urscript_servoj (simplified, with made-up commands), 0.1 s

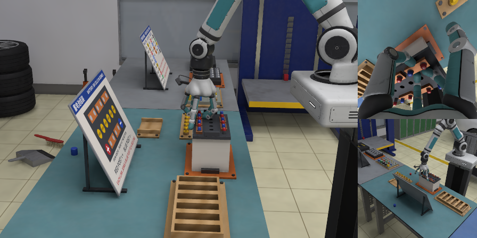R joints 27 30 122 0 28 157, 449 -196 137, 0 0 -100, -100 7 0, 21, tips 0 -19 132, 89 -29 145, 11 15 132, -11 14 132, -95 -32 143. Torso joints 774. Base. Camera 587 1311 684, -4 -94 -34, -100 4 1
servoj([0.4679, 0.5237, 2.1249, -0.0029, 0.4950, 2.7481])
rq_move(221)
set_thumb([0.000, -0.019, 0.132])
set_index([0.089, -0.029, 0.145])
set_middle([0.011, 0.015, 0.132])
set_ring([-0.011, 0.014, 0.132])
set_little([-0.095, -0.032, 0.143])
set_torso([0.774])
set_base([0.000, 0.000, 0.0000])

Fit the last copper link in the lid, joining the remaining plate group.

servoj([0.4668, 0.5230, 2.1254, -0.0064, 0.4955, 2.7498])
rq_move(219)
set_thumb([0.000, -0.020, 0.132])
set_middle([0.011, 0.016, 0.132])
set_ring([-0.011, 0.015, 0.133])
set_little([-0.096, -0.032, 0.142])
